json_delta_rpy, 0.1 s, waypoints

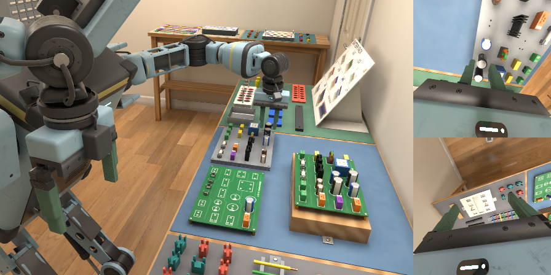R 380 -282 1118, 0 0 -100, 0 100 0, 110. L 526 463 921, 0 -1 -100, -99 -10 0, 32. Base. Camera 665 -590 1423, -29 83 -47, 94 33 2

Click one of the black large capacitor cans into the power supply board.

{"right": {"position": {"x": 0.2, "y": -0.2, "z": -0.1}}, "left": {"position": {"x": 0.1, "y": 1.9, "z": -28.8}, "rotation": {"roll": 0.2, "pitch": -0.1, "yaw": 0.2}}, "base": {"forward": 0.1, "left": 0.2, "turn_left": 0.0}}
